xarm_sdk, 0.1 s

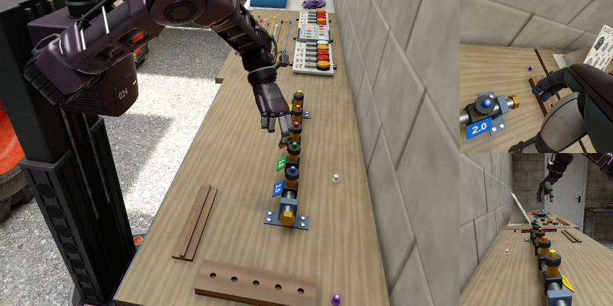R 498 -47 1060, 0 0 -100, 59 -81 0, 65, tips 12 0 104, 20 78 105, 5 78 106, -9 34 55, -18 33 50. Base. Camera 532 -716 1495, -16 78 -60, 98 21 0
arm.set_servo_cartesian([498.3, -47.2, 1060.0, -179.9, -0.1, 36.2])
arm.set_gripper_position(690)
arm.move_thumb(12.4, 0.0, 104.4)
arm.move_index(20.0, 78.1, 105.5)
arm.move_middle(5.1, 78.0, 105.6)
arm.move_ring(-8.7, 34.0, 55.1)
arm.move_little(-18.2, 32.8, 49.8)
base.move(0.0, 0.0, 0.0)

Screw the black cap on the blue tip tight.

arm.set_servo_cartesian([480.3, -48.0, 1077.8, -180.3, 0.1, 40.2])
arm.set_gripper_position(685)
arm.move_thumb(12.1, 0.4, 104.3)
arm.move_index(20.0, 78.3, 105.4)
arm.move_middle(5.1, 78.2, 105.6)
arm.move_ring(-8.7, 34.0, 55.2)
arm.move_little(-18.0, 32.9, 49.2)
base.move(0.1, -0.1, 0.0)
